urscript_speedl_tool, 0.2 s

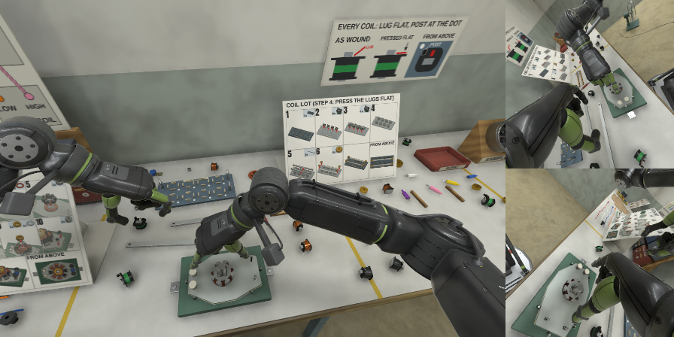R -73 480 241, -1 100 5, -98 0 -21, 71, tips 15 -12 123, 16 104 124, 6 43 76, -10 41 66, -21 39 59. L -219 378 277, 0 100 -1, -96 0 -27, 37, tips 15 -11 114, 15 -83 115, 6 -43 74, -10 -40 66, -21 -39 60. Base. Head 6 41. Camera 1383, 0 66 75, 100 0 0

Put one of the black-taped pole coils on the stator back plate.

speedl(in_tool([0.002, -0.038, -0.055, 0.07, 0.02, 0.10]), a=5) # right
rq_move(108) # right
set_thumb([-0.002, 0.054, 0.006]) # right
set_index([-0.004, -0.068, 0.008]) # right
set_middle([0.000, 0.000, 0.000]) # right
set_ring([0.000, 0.000, 0.000]) # right
set_little([0.000, 0.000, 0.000]) # right
speedl(in_tool([0.000, 0.000, 0.000, 0.00, 0.00, 0.00]), a=5) # left
rq_move(155) # left
set_thumb([0.000, 0.000, 0.000]) # left
set_index([0.000, 0.000, 0.000]) # left
set_middle([0.000, 0.000, 0.000]) # left
set_ring([0.000, 0.000, 0.000]) # left
set_little([0.000, 0.000, 0.000]) # left
set_base([0.000, 0.000, 0.00])
set_head([0.00, 0.00])
